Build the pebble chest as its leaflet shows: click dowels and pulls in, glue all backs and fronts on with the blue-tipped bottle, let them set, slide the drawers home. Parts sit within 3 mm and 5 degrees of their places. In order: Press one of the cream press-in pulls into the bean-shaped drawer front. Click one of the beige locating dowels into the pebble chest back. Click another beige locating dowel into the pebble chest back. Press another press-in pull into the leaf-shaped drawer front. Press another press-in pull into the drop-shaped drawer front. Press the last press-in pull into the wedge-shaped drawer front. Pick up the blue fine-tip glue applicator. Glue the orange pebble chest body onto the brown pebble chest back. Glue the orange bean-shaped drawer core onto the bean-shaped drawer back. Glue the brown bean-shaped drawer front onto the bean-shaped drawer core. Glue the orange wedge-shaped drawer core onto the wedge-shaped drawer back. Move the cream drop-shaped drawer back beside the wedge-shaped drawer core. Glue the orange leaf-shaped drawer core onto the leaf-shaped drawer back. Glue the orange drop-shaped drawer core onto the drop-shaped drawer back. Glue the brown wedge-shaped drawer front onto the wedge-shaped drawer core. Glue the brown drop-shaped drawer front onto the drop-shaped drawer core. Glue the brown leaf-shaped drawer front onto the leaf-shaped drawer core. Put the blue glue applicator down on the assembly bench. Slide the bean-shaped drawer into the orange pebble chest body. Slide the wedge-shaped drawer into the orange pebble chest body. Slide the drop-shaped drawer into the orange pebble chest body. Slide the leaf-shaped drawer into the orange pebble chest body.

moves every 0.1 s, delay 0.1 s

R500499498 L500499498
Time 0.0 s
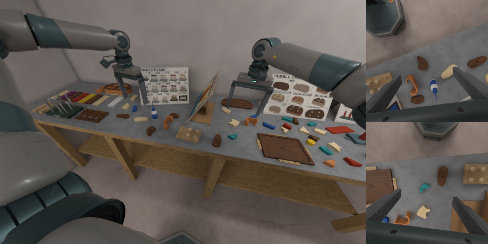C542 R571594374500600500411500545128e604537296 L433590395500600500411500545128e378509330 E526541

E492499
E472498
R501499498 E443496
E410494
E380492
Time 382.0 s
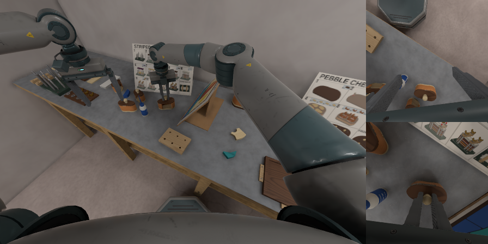C553 R471631395500600500597500523020e535550339 L412596352500600500403500475125e350527294 E500552

R502509498
hold
R502504499
R502500499
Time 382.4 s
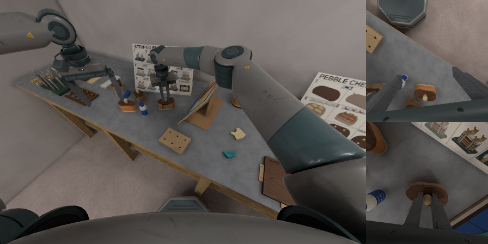C552 R470633395500600501597500523020e534551340 L412596353500600500403500475125e350527295 E500552

hold
R501499498
hold
hold
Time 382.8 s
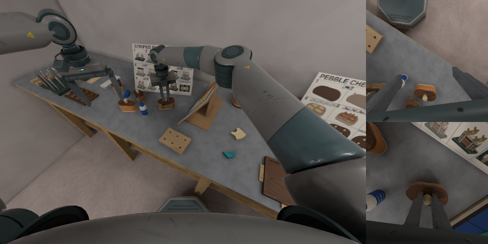C553 R471633395500600500597500523020e534550339 L412596352500600500403500475125e350527294 E500552

R502503498
R502507498
R502510498
R502512499
hold
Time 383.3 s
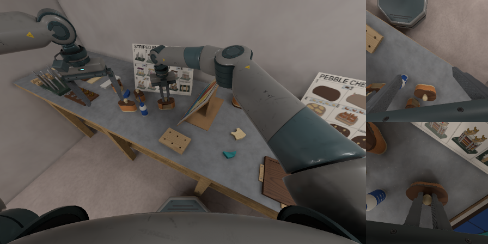C552 R471633395500600500597500523020e535550340 L412596352500600500403500475125e350527295 E500552

hold
R501508499
R501504499
R502502498
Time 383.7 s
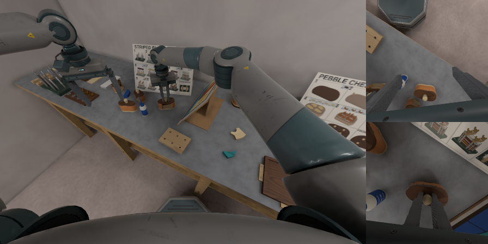C552 R470633396500600500597500523020e534551340 L412596353500600500403500475125e350528295 E500552

R502500498
R502499498
hold
hold
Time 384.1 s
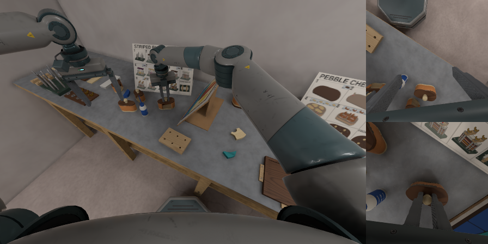C553 R471633395500600500597500523020e535550339 L412596353500600500403500475125e350527294 E500552

R502499498500500500511
hold
hold
R501499499
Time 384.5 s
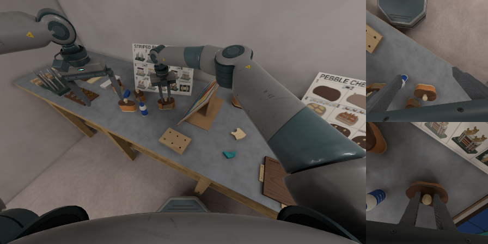C553 R471633395500600500597500523031e535550339 L412596352500600500403500475125e350527294 E500552

hold
R501495499
R501490498
hold
hold
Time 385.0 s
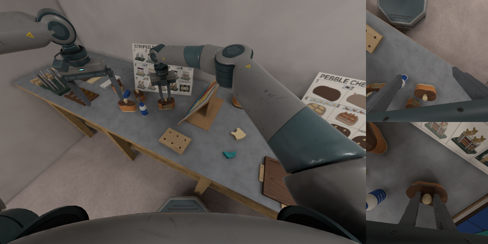C553 R471631395500600500597500523031e535550339 L412596352500600500403500475125e350527294 E500552

R501497498
hold
R501499499500500500469
hold
